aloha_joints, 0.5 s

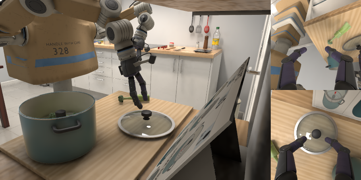R joints 118 1 -128 65 -52 23 -125, 573 -118 98, 33 9 -94, 26 -97 0, 52, tips 0 -35 146, 0 34 147. L joints 126 35 -114 110 -47 38 -19, 353 119 149, -14 -47 -87, 96 -29 0, 52, tips 0 35 146, 0 -34 147. Torso joints 454. Base. Camera 870 -644 341, -50 80 -32, 85 53 2
[2.193, 0.609, -1.985, 1.919, -0.817, 0.655, -0.327, 0.42, 0.000, 0.035, 0.146, 0.000, -0.034, 0.147, 2.055, 0.024, -2.239, 1.127, -0.903, 0.406, -2.174, 0.41, 0.000, -0.035, 0.146, 0.000, 0.034, 0.147, 0.454, 0.000, 0.000, 0.000]

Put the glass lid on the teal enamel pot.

[2.193, 0.609, -1.985, 1.919, -0.817, 0.655, -0.327, 0.42, 0.000, 0.035, 0.146, 0.000, -0.035, 0.147, 2.049, 0.027, -2.243, 1.126, -0.899, 0.403, -2.178, 0.42, 0.000, -0.035, 0.146, 0.000, 0.034, 0.147, 0.454, 0.000, 0.000, 0.000]
